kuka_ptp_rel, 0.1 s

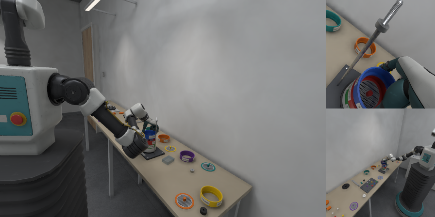R joints 0 42 109 7 -90 69, 410 -490 140, 2 0 -100, 50 -87 1, 96, tips 14 -14 122, 23 102 126, 6 99 126, -10 43 56, -22 42 51. Torso joints 405. Base. Camera -627 -429 609, 96 -13 -26, -12 -99 7

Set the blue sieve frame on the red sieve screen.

PTP_REL {A1 -0.93, A2 0.36, A3 0.18, A4 -0.08, A5 1.36, A6 1.28}
GRIP(84.5)
